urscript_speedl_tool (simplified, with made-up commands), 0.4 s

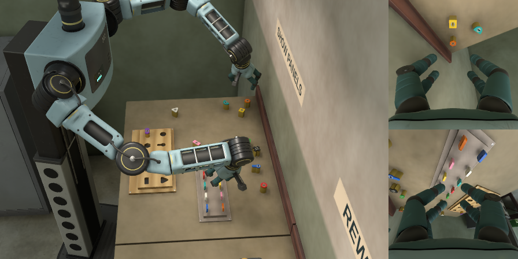R 77 1122 972, -23 90 36, -85 0 -53, 27, tips 19 -22 131, 19 22 132, -19 21 131, -19 -21 131. L 196 1082 1433, 18 91 38, -90 0 44, 58, tips 19 37 131, 19 -37 131, -19 -37 131, -19 37 131. Base. Camera 1255, 0 68 73, 100 1 0

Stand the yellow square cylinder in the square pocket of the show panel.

right: speedl(in_tool([0.000, 0.000, 0.000, 0.00, 0.00, 0.00]), a=5)
right: rq_move(193)
right: set_thumb([0.000, 0.000, 0.000])
right: set_index([0.000, 0.000, 0.000])
right: set_middle([0.000, 0.000, 0.000])
right: set_ring([0.000, 0.000, 0.000])
left: speedl(in_tool([0.063, 0.000, 0.138, 0.00, -0.01, -0.03]), a=5)
left: rq_move(121)
left: set_thumb([0.000, 0.000, 0.000])
left: set_index([0.000, 0.000, 0.000])
left: set_middle([0.000, 0.000, 0.000])
left: set_ring([0.000, 0.000, 0.000])
set_base([0.000, 0.000, 0.000])
